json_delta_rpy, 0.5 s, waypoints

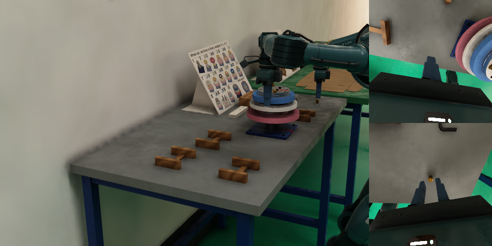R 378 -459 43, 1 0 -100, 25 -97 0, 26. L 403 191 171, 0 1 -100, 0 -100 -1, 0. Base. Camera -110 1698 620, 46 -83 -31, -88 -48 -3

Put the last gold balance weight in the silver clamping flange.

{"right": {"position": {"x": 1.8, "y": 1.6, "z": -17.5}}, "left": {"position": {"x": 0.1, "y": 0.0, "z": 0.0}}}
